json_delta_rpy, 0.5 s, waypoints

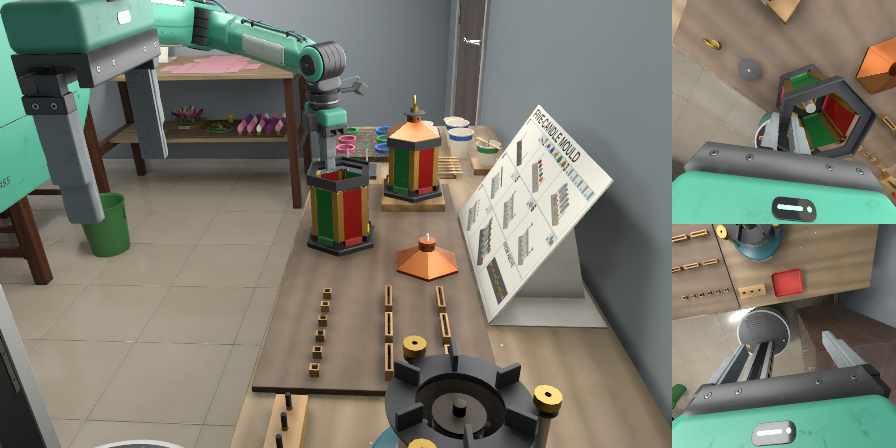R 404 -296 433, 0 0 -100, 0 -100 0, 110. L 485 418 171, 1 0 -100, 49 -87 1, 15. Base. Camera 594 -660 575, -8 89 -45, 100 7 -3

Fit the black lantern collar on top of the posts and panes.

{"left": {"position": {"x": 0.0, "y": -0.2, "z": -10.7}, "rotation": {"roll": -0.1, "pitch": 0.0, "yaw": 0.0}, "grip": 0.00}, "base": {"forward": 0.0, "left": 0.1, "turn_left": 0.0}}
